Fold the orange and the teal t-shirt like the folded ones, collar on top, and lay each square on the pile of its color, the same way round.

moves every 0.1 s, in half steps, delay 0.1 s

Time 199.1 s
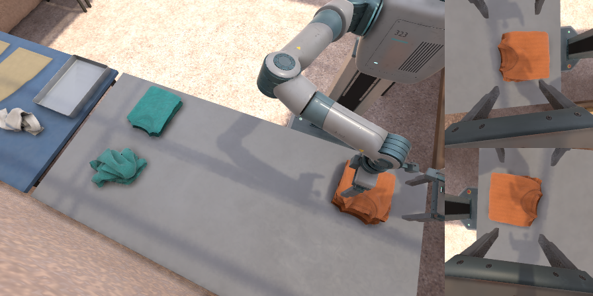C567 R606704307506600500459502409110e536626361 L650704289496600504537498593109e735612295

hold
R501498504500498500500
hold
hold
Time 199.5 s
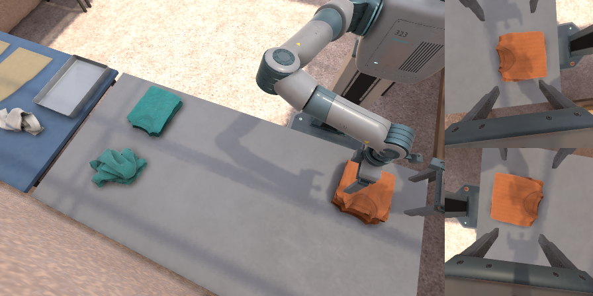C567 R607703308505600498461500408110e536626361 L650703290495600502539500592109e736612295

hold
hold
R516520501497500495486 L494520511501500503487
R533542503496500492473 L489542522502500507473
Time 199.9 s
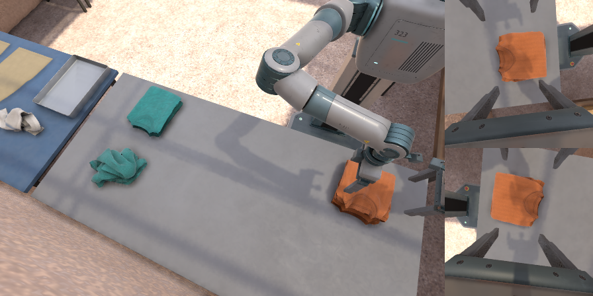C567 R607703308505600498461500408110e536626361 L650702290495600502539500592109e736612295

R545560504495500490500 L484560528505500510500
R547564503494500487486 L484566530504500512487e502544488
R545564504494500487500 L484564528506500515500e506546489
R539560504494500485487 L485560525506500515487e505544491
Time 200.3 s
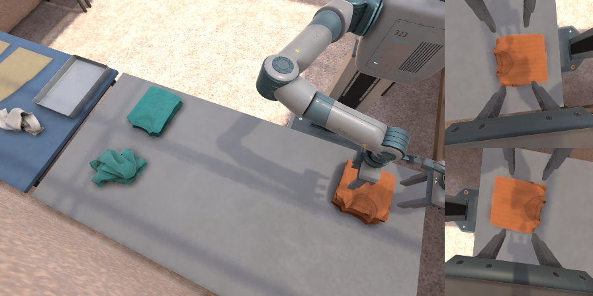C567 R613712308511599495461500408069e537634359 L648712294490599505539500592069e736619293

R530556504494500485500 L487556521506500515500
R525554502494500487500e496546501 L489554515504500512500
R517552499495500490500e498542499 L492552512503500509500
R513550500e501534498 L493550508
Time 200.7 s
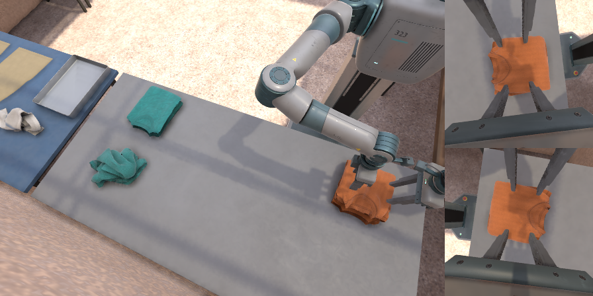C567 R618721309518598493461500408056e536641359 L646721297483598508539500592056e737625292

R508548501 L496550507
R506548500 L494548504
R504544501 L495544503
R502538501 L497540503
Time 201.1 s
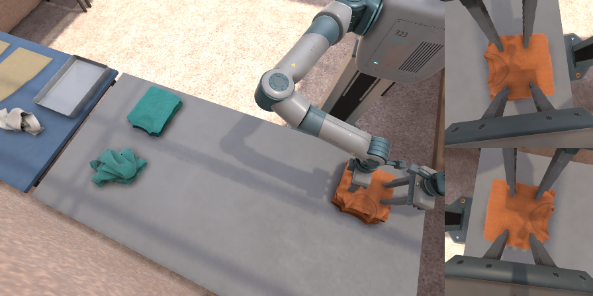C567 R620729308520598492461500408056e537646359 L645729297481598508539500592056e736630291

R502530501 L497530503
R502522501 L499522504
hold
R499510502
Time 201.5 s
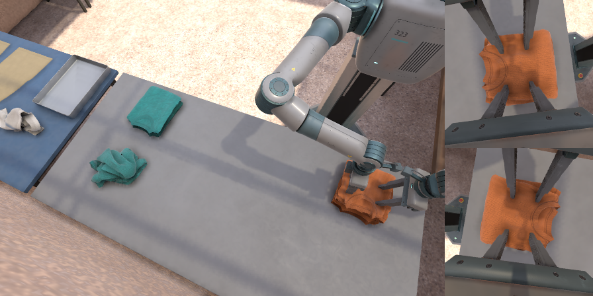C567 R620733308520598492461500408056e537648358 L645733297481598508539500592056e735633290

hold
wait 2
R499496502 L501496503
R497484501 L501484503
R497472503 L501470503
